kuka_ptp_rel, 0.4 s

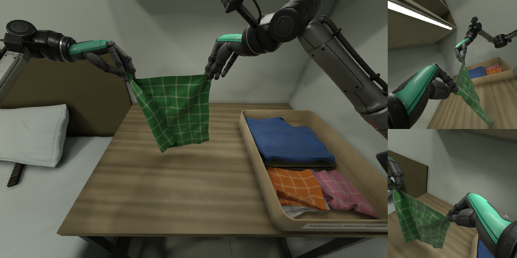R joints 79 37 -45 105 58 -73 51, 582 -44 1123, 16 44 -88, 95 16 25, 0, tips 13 45 125, 22 50 125, 2 50 127, -12 47 122, -27 49 109. L joints 74 42 -32 68 121 -84 -45, 579 191 1116, -4 -60 -80, -31 77 -57, 0, tips 9 -52 120, 20 -41 122, 10 -59 129, -13 -47 122, -27 -49 109. Torso joints 224. Base. Head 0 32. Camera 155 0 1283, 76 0 -65, 0 -100 0

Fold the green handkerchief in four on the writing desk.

; hold
